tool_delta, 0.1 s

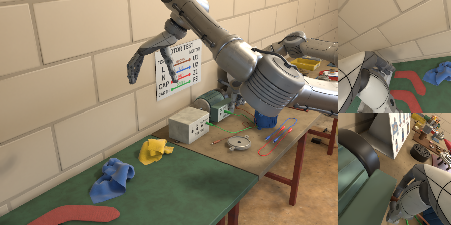R 351 776 1766, -16 99 2, 65 9 76, 2, tips 18 39 121, 19 65 123, 7 49 68, -11 46 60. L -50 321 965, 0 100 0, 100 0 -7, 104, tips 9 10 133, 25 -112 135, 6 -113 135, -11 -113 131. Camera 833, -1 41 91, 100 2 0

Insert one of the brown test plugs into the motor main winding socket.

R500500500500500500505t499497500i499502500m500500500r500500500 L500500500
